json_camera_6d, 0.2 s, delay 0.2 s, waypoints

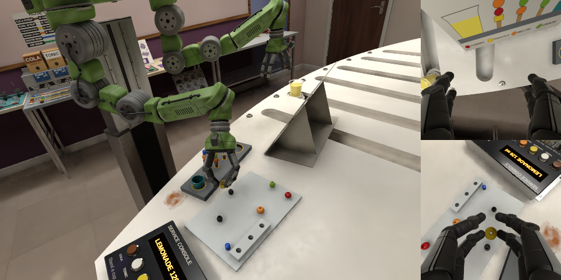R 34 125 714, 3 100 -2, -97 3 22, 16, tips 19 -16 147, 18 16 147, -18 18 148, -18 -19 148. L 304 -317 1103, 14 84 52, -78 42 -47, 126, tips 18 74 147, 18 -74 147, -18 -74 147, -18 74 147. Base. Camera 595, -14 -84 -52
{"right": {"position": [0.034, 0.125, 0.714], "rotation": [-0.223, -0.011, -0.975, -0.974, 0.034, 0.222], "gripper": 0.016, "thumb": [0.019, -0.016, 0.147], "index": [0.018, 0.016, 0.147], "middle": [-0.018, 0.018, 0.148], "ring": [-0.018, -0.019, 0.148]}, "left": {"position": [0.304, -0.317, 1.103], "rotation": [0.611, 0.344, -0.713, -0.779, 0.419, -0.466], "gripper": 0.126, "thumb": [0.018, 0.074, 0.147], "index": [0.018, -0.074, 0.147], "middle": [-0.018, -0.074, 0.147], "ring": [-0.018, 0.074, 0.147]}, "base": [0.000, 0.000, 0.000]}

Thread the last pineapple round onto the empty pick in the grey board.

{"right": {"position": [0.025, 0.043, 0.773], "rotation": [-0.316, -0.007, -0.949, -0.948, -0.040, 0.316], "gripper": 0.017, "thumb": [0.019, -0.016, 0.147], "index": [0.018, 0.017, 0.147], "middle": [-0.018, 0.015, 0.147], "ring": [-0.018, -0.014, 0.146]}, "left": {"position": [0.303, -0.317, 1.103], "rotation": [0.619, 0.338, -0.709, -0.773, 0.424, -0.473], "gripper": 0.126, "thumb": [0.018, 0.074, 0.147], "index": [0.018, -0.074, 0.147], "middle": [-0.018, -0.074, 0.147], "ring": [-0.018, 0.074, 0.147]}, "base": [0.000, 0.000, 0.000]}
